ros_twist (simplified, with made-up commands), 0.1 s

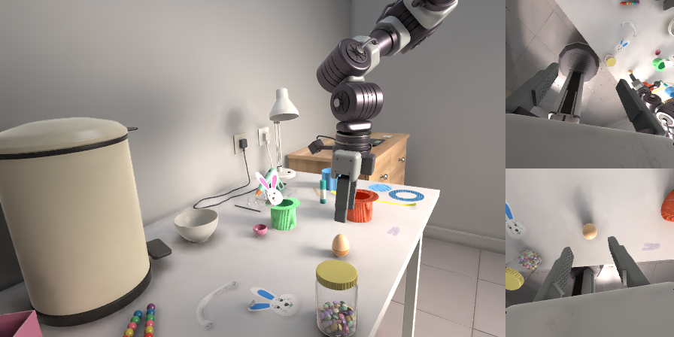R 243 -407 103, 7 -4 -100, -46 -89 1, 61. L 373 -58 500, 0 0 -100, 0 -100 0, 104. Camera 396 190 373, 5 -96 -26, -100 -4 -7

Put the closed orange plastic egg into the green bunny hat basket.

right_twist: {linear: {x: 0.008, y: -0.007, z: -0.070}, angular: {x: 0.00, y: 0.00, z: 0.00}}
right_gripper: {position: 0.050}
left_twist: {linear: {x: 0.000, y: 0.000, z: 0.000}, angular: {x: 0.00, y: 0.00, z: 0.00}}
left_gripper: {position: 0.104}
